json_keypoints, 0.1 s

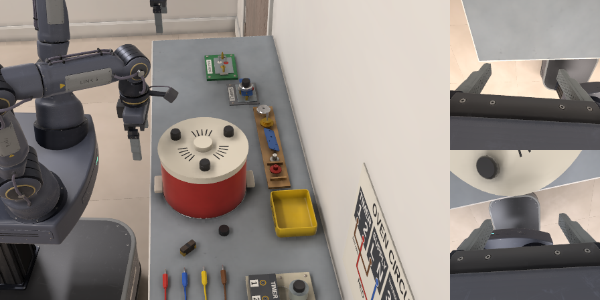R 357 -120 182, 0 0 -100, 0 -100 0, 110. L 343 464 176, 0 0 -100, 0 -100 0, 110. Base. Camera 605 -1221 1164, -3 74 -68, 100 4 0
{"right": {"points": [357.6, -119.9, 302.4, 357.4, -54.9, 182.4, 357.5, -184.9, 182.4]}, "left": {"points": [342.8, 464.3, 295.8, 342.5, 399.3, 175.8, 342.6, 529.3, 175.7]}, "base": [0.0, 0.0, 0.000]}

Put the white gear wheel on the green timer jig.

{"right": {"points": [357.9, -120.0, 302.9, 357.8, -55.0, 182.9, 357.8, -185.0, 182.9]}, "base": [0.0, -0.5, -0.003]}
